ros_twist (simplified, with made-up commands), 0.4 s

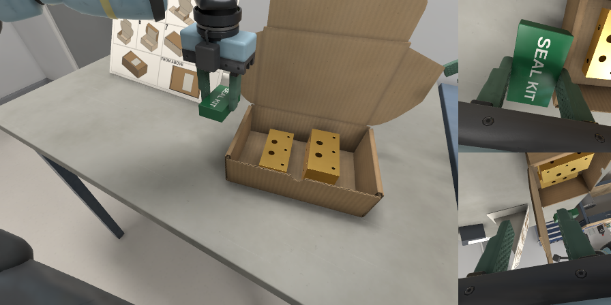R 650 -217 197, -8 76 -64, -99 -2 11, 50. L 553 162 129, -1 1 -100, -11 -99 -1, 48. Base. Head 19 47. Camera 214 26 370, 65 22 -73, 32 -95 0

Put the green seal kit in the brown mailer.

right_twist: {linear: {x: 0.000, y: 0.000, z: 0.000}, angular: {x: 0.00, y: 0.00, z: 0.00}}
right_gripper: {position: 0.050}
left_twist: {linear: {x: 0.002, y: -0.253, z: -0.040}, angular: {x: 0.01, y: -0.01, z: 0.25}}
left_gripper: {position: 0.038}
cmd_vel: {linear: {x: 0.000, y: 0.000}, angular: {z: 0.000}}
head: {pan: 0.00, tilt: 0.00}
